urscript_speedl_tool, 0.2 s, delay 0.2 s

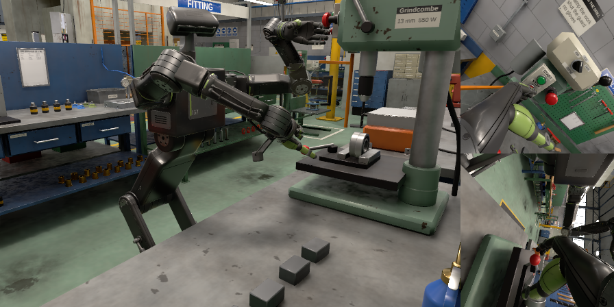R 221 273 1014, 77 57 30, -33 -6 94, 82, tips 15 -5 124, 21 93 126, 6 90 125, -10 41 66, -21 39 59. L 248 -86 1177, -10 8 -99, -99 -7 9, 96, tips 15 12 123, 21 -106 124, 4 -106 125, -13 -107 122, -28 -104 102. Camera 447, 0 27 96, 100 0 0

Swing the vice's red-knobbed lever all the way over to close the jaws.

speedl(in_tool([-0.010, 0.001, -0.171, 0.00, 0.00, 0.00]), a=5) # right
rq_move(21) # right
set_thumb([0.000, 0.000, 0.000]) # right
set_index([0.000, 0.000, 0.000]) # right
set_middle([0.000, 0.018, 0.000]) # right
set_ring([0.000, 0.000, 0.000]) # right
set_little([0.000, 0.000, 0.000]) # right
speedl(in_tool([0.000, 0.003, 0.000, 0.00, 0.00, 0.00]), a=5) # left
rq_move(0) # left
set_thumb([0.000, 0.000, 0.000]) # left
set_index([0.000, 0.000, 0.000]) # left
set_middle([0.000, 0.000, 0.000]) # left
set_ring([0.000, 0.000, 0.000]) # left
set_little([0.000, 0.000, 0.000]) # left
